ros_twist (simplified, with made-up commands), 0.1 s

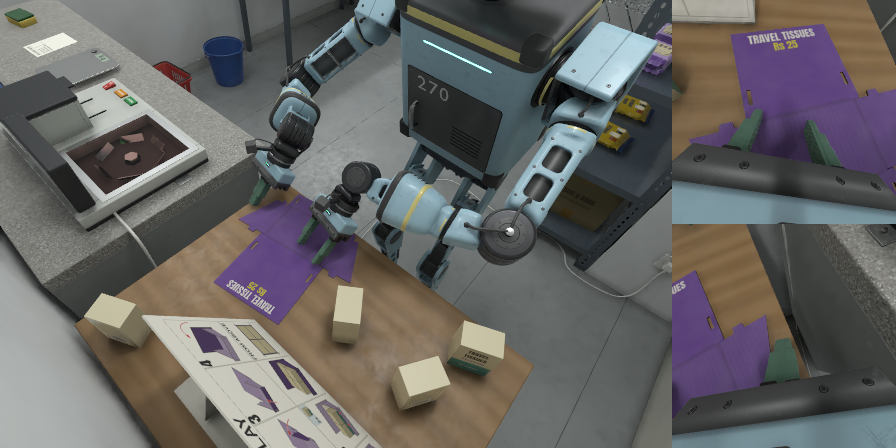R 538 -230 896, 64 -8 -76, -13 -99 0, 0. L 538 -18 900, 66 -9 -75, -21 -98 -7, 59. Base. Camera 864 370 1644, -45 -42 -79, -72 70 3

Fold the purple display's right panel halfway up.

right_twist: {linear: {x: 0.000, y: 0.000, z: 0.000}, angular: {x: 0.00, y: 0.00, z: 0.00}}
right_gripper: {position: 0.000}
left_twist: {linear: {x: -0.001, y: 0.005, z: -0.002}, angular: {x: 0.00, y: 0.00, z: 0.00}}
left_gripper: {position: 0.060}
cmd_vel: {linear: {x: 0.000, y: 0.000}, angular: {z: 0.00}}
